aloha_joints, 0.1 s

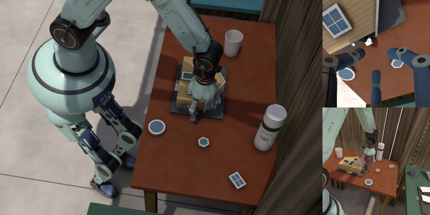R joints -6 21 113 -1 37 44, 424 51 907, 0 0 -100, 80 -60 0, 43, tips 0 -29 147, 25 14 146, -26 15 147. Torso joints 259. Base. Camera 671 -666 1968, -28 50 -82, 87 49 0
[-0.113, 0.365, 1.976, -0.020, 0.652, 0.766, 0.30, 0.000, -0.029, 0.147, 0.025, 0.014, 0.146, -0.026, 0.015, 0.147, 0.259, 0.000, 0.000, 0.000]

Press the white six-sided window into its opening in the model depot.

[-0.029, 0.440, 1.885, -0.012, 0.663, 0.614, 0.30, 0.000, -0.029, 0.147, 0.025, 0.015, 0.146, -0.026, 0.015, 0.147, 0.259, 0.000, 0.000, 0.000]
